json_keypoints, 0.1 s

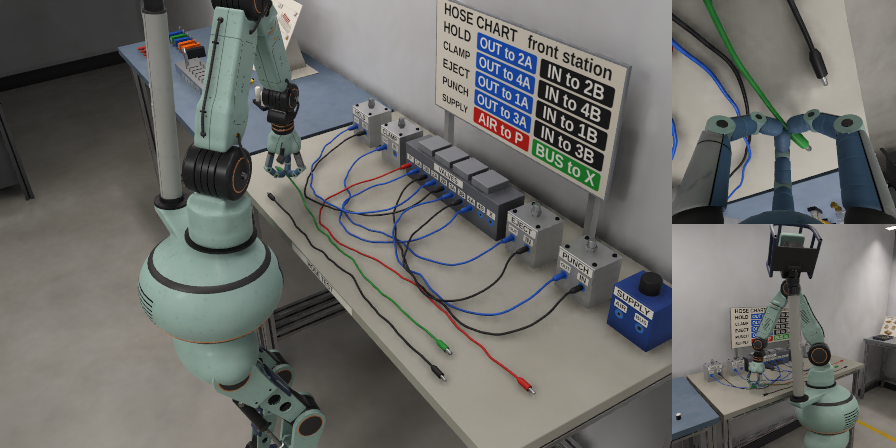R 240 245 42, 2 13 -99, -48 87 11, 3, tips 0 -10 132, 12 6 133, -5 1 133. Base. Camera -400 -1325 1004, 37 74 -56, 87 -48 -7
{"arm": {"points": [238.4, 228.5, 161.3, 246.1, 234.5, 41.2, 234.9, 254.7, 43.7], "thumb": [0.0, -10.4, 132.1], "index": [11.9, 5.5, 133.5], "middle": [-5.2, 0.8, 133.0]}, "base": [0.0, 0.0, 0.000]}

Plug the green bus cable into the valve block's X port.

{"arm": {"points": [260.8, 217.9, 172.4, 266.9, 224.3, 52.3, 258.8, 242.5, 54.5], "thumb": [0.0, -7.4, 130.1], "index": [4.9, 2.5, 128.5], "middle": [1.8, -1.2, 128.0]}}
